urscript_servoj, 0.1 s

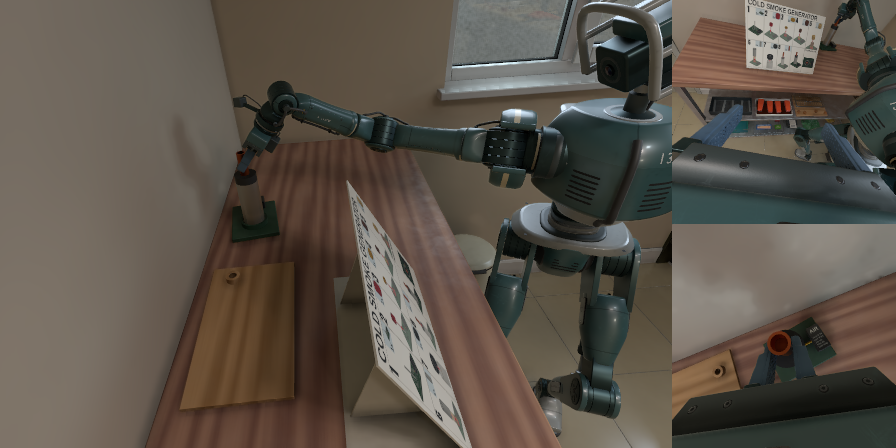R joints 115 102 -79 67 -130 89 29, 228 -838 200, 16 -57 -80, -97 -26 -1, 22. L joints 69 68 -26 105 -46 88 -29, 381 237 313, 12 -85 -52, -99 -16 4, 110. Torso joints 320. Base. Camera 971 -263 644, -74 -33 -58, -37 93 -5
servoj([2.0115, 1.7794, -1.3802, 1.1761, -2.2662, 1.5478, 0.5102]) # right
rq_move(203) # right
servoj([1.2129, 1.1933, -0.4566, 1.8396, -0.8103, 1.5288, -0.5036]) # left
rq_move(0) # left
set_torso([0.320])
set_base([0.000, 0.000, 0.0000])

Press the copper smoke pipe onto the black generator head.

servoj([2.0031, 1.7706, -1.3557, 1.1784, -2.2850, 1.5658, 0.5012]) # right
rq_move(254) # right
servoj([1.2160, 1.1929, -0.4557, 1.8375, -0.8089, 1.5314, -0.5022]) # left
set_base([0.000, 0.000, -0.0002])
